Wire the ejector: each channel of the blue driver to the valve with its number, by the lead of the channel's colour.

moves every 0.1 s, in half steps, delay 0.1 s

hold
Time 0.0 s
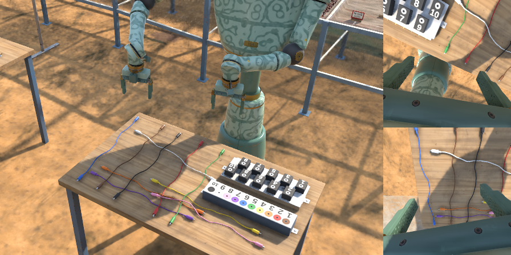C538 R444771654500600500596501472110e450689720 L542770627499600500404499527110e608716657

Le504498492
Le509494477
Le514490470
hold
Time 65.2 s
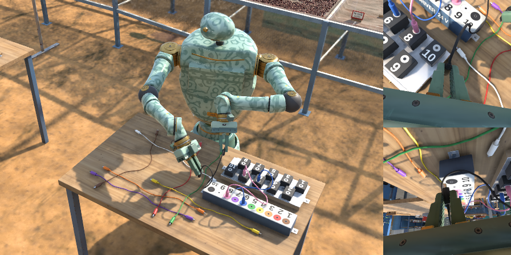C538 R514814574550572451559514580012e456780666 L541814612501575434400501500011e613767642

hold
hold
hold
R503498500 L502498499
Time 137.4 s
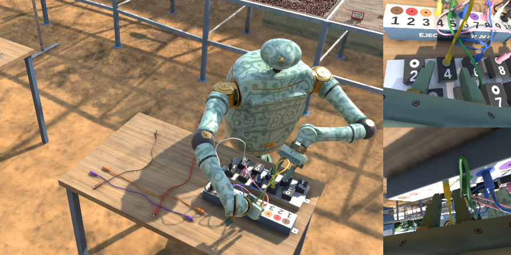C538 R570820537555564554430500571022e516770573 L597817579445564446430500571044e697789629

R490468482487494503500 L525462533513492497500
R497480481475486508500 L511458525527484495500
R506500476461480512500 L497452518543474495500
R514522470448474515500 L485444520555466493500
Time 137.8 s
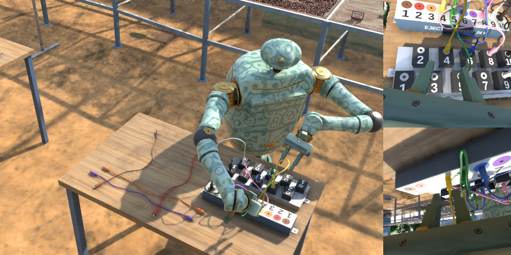C538 R568814532550571550426505567022e517765573 L603808586450571450425494566044e701779629

R516538463440472516500 L481434527560462491500
R518542456440472516500 L479428531562462490500
R520542455443472516500 L477426535560464491500
R519534461453476513500 L479436534550470495500
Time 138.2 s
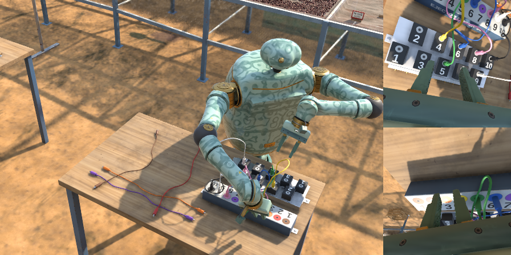C538 R571821524532592524413518545022e517762573 L600795592466590473410476536044e689753621

R514522473468484509500 L482454525536480496500
R507510486481492505500 L489474515519488497500
R502504493 L495488507507496499500
hold
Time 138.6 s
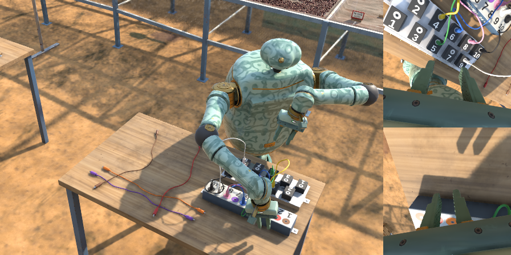C538 R575827518522597503406521528022e518762573 L596784597472596494405473513044e680739620

hold
R500498503
B499499496
B495496485
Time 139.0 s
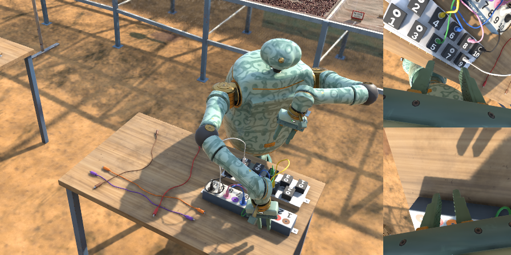C538 R575827517522597503406521527022e518762573 L596784597472596495405473513044e680739620

L498500501 B490492471
B485489457
R496498501499500498500 B482486446
B479484438
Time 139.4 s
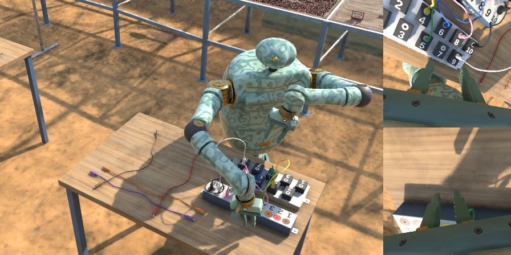C538 R556827522522598501409520535022e505762581 L584784599471596498406473521044e670739616

B476482431
R498498504 B475482428
B476482429
B477482432
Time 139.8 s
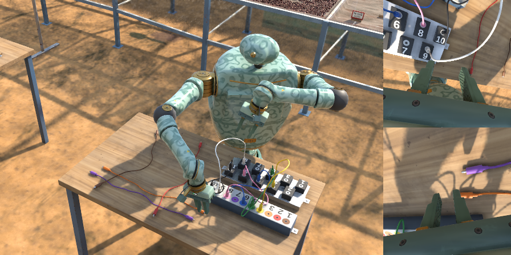C538 R512827539522597496418521553022e474762608 L555784609472596503412473540044e643739608

B479484438
B482487448
B486489459
B491493474
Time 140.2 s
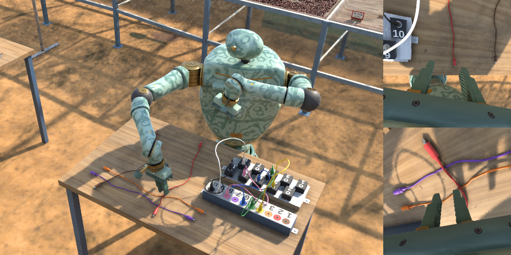C538 R475827563521597491429521567022e450762638 L531784624473596508421473556044e616739606

B496497488
hold
hold
hold
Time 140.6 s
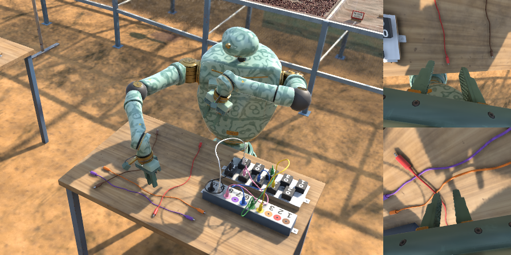C538 R467827570521597490433521571022e445762647 L525784628473596510424473559044e610739606

hold
hold
hold
R499502490492496506522 L501514510508494494500
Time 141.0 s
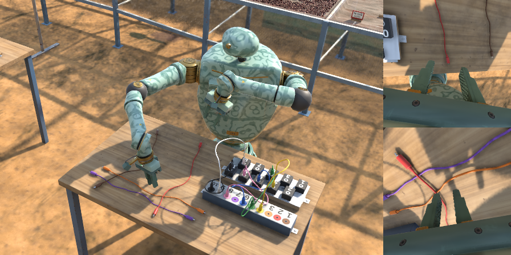C538 R467827570521597491433521571022e445762646 L525784628473596510424473559044e610739606

R499506477484490516500 L498530523517486486500
R501510460473480527500 L492550538530476477500
R502510443464474538500 L488566551544468468500
R504504434458472543500 L483570561550462463500
